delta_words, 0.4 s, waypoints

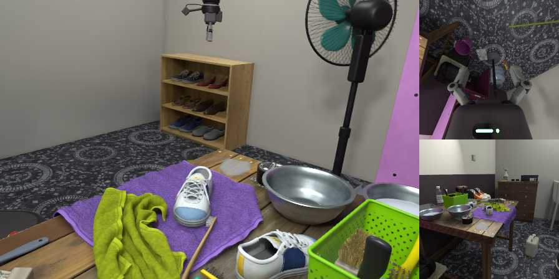R 2 68 1303, 0 100 0, -7 0 100, 70. Camera 368, 2 33 94, 100 -6 0

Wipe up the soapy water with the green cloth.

R left 3 near 17 cw 2
